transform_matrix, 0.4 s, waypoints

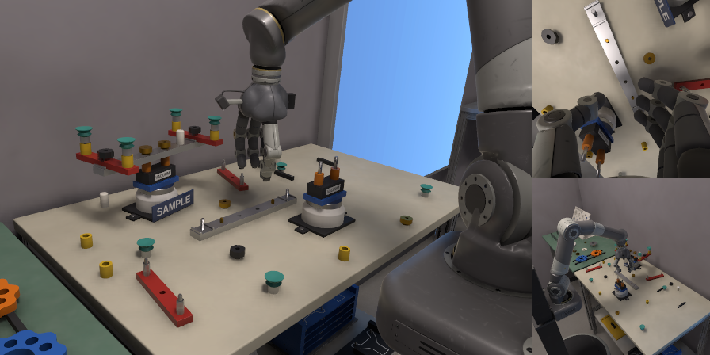R 555 -12 129, 4 -2 -100, 90 -44 5, 48, tips 0 -37 176, 30 34 178, 0 34 178, -30 34 178. Base. Camera -74 634 428, 64 -68 -34, -71 -70 6
matrix: 0.436 0.899 0.040 0.555 0.900 -0.436 -0.023 -0.012 -0.003 0.046 -0.999 0.129; gripper: 0.048; thumb: 0.000 -0.037 0.176; index: 0.030 0.034 0.178; middle: 0.000 0.034 0.178; ring: -0.030 0.034 0.178
base: 0.000 0.000 0.000

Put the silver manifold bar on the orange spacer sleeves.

matrix: -0.011 1.000 0.021 0.568 1.000 0.011 -0.001 0.004 -0.001 0.020 -1.000 0.069; thumb: 0.000 -0.038 0.176; middle: 0.000 0.035 0.178
